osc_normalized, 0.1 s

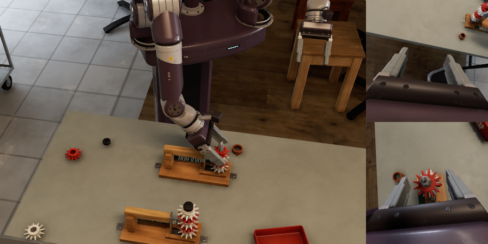R 461 -97 973, 32 57 -76, 87 -49 1, 76. L 298 285 1099, 60 -33 -73, -47 -88 0, 76. Base. Camera 1273 -517 2001, -66 24 -71, 34 94 1

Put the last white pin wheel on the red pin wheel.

[-0.004, -0.010, 0.012, 0.000, 0.000, 0.000, -0.63, 0.000, 0.000, 0.000, 0.000, 0.000, 0.000, -0.63, 0.000, 0.000, 0.000]
